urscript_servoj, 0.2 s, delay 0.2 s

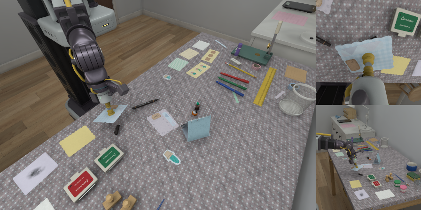R joints 23 84 32 32 0 -67 -49, 601 -234 69, 27 -11 -96, 40 -89 22, 0. Torso joints 560. Camera 933 -381 490, -42 50 -76, 77 64 0
servoj([0.4034, 1.4656, 0.032, 0.032, 0.0064, -1.1646, -0.8510])
rq_move(255)
set_torso([0.560])

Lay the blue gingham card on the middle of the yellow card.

servoj([0.5541, 1.4397, 0.044, 0.044, -0.0013, -1.1929, -0.6822])
